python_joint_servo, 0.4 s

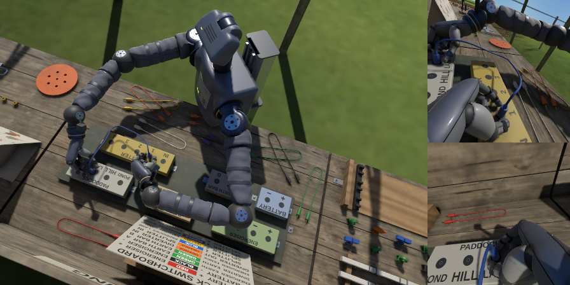R joints 86 4 -84 50 112 -47 21, 646 155 72, -35 57 -75, 87 49 -4, 14, tips 17 27 123, 15 68 125, 6 44 66, -10 41 59, -22 41 53. L joints 63 72 -67 110 136 -57 -3, 416 174 71, -52 -61 -60, -76 65 0, 14, tips 16 -27 124, 15 -69 126, 6 -44 65, -10 -42 59, -22 -40 54. Torso joints 583. Base. Camera 393 614 1081, -23 -37 -90, -93 36 9
right.servo_j([1.509, 0.066, -1.473, 0.876, 1.956, -0.814, 0.364])
right.gripper.move(0.014)
right.move_thumb(0.017, 0.027, 0.123)
right.move_index(0.015, 0.068, 0.125)
right.move_middle(0.006, 0.044, 0.066)
right.move_ring(-0.010, 0.041, 0.059)
right.move_little(-0.022, 0.041, 0.053)
left.servo_j([1.104, 1.257, -1.165, 1.917, 2.377, -0.988, -0.047])
left.gripper.move(0.014)
left.move_thumb(0.016, -0.027, 0.124)
left.move_index(0.015, -0.069, 0.126)
left.move_middle(0.006, -0.044, 0.065)
left.move_ring(-0.010, -0.042, 0.059)
left.move_little(-0.022, -0.040, 0.054)
torso.move(0.583)
base.move(0.000, 0.000, 0.000)

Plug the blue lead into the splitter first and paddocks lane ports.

right.servo_j([1.508, 0.066, -1.473, 0.877, 1.956, -0.813, 0.364])
right.gripper.move(0.017)
right.move_thumb(0.015, 0.025, 0.124)
right.move_index(0.015, 0.069, 0.125)
right.move_middle(0.006, 0.044, 0.073)
right.move_ring(-0.010, 0.041, 0.063)
right.move_little(-0.021, 0.039, 0.059)
left.servo_j([1.124, 1.257, -1.148, 1.916, 2.385, -1.011, -0.034])
left.gripper.move(0.016)
left.move_thumb(0.015, -0.025, 0.125)
left.move_index(0.015, -0.068, 0.125)
left.move_middle(0.007, -0.043, 0.074)
left.move_ring(-0.010, -0.041, 0.063)
left.move_little(-0.022, -0.040, 0.058)
